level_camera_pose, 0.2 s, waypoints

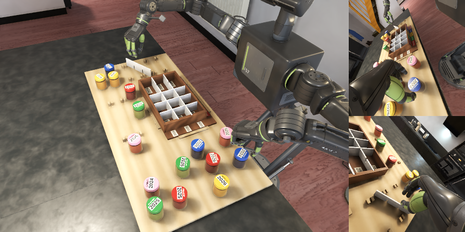R -179 645 1082, -5 100 -7, -61 -9 -79, 13, tips 15 32 124, 24 61 126, 6 61 125, -10 41 66, -21 39 60. L 227 645 514, 0 100 -1, 64 0 -77, 39, tips 15 -10 124, 15 -84 125, 6 -44 74, -10 -40 66, -21 -39 60. Base. Camera 759, 0 70 71, 100 0 0
R455661521495600493439491421013t500500500i500500500m500500500r500500500l500500500 L557661379500600499564500423039t500500500i500500500m500500500r500500500l500500500 B500500500

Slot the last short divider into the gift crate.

R454661522495600493438491422014t500499500i500501500r500500499l500500499 Lm500501500l500499499
